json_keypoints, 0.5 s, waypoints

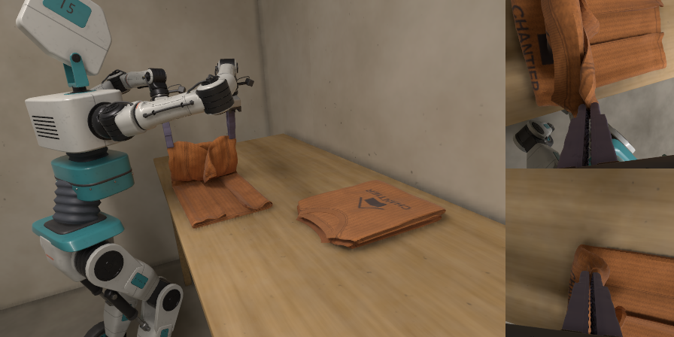R 463 -294 992, 13 21 -97, -52 -82 -25, 4. L 272 -157 993, -19 -29 -94, -51 -79 34, 4. Base. Camera -471 -1179 1284, 72 61 -32, 62 -78 -10
{"right": {"points": [447.1, -319.3, 1107.8, 469.4, -284.0, 994.6, 456.9, -303.6, 988.6]}, "left": {"points": [294.6, -122.9, 1105.5, 265.6, -166.7, 996.9, 278.0, -147.6, 988.6]}, "base": [0.0, 0.0, 0.000]}

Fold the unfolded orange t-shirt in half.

{"right": {"points": [466.1, -279.0, 1107.7, 487.6, -244.5, 994.3, 476.5, -262.1, 988.9]}, "left": {"points": [304.7, -97.9, 1105.6, 280.7, -142.0, 996.2, 289.6, -125.5, 989.4]}, "base": [0.0, 0.0, -0.086]}
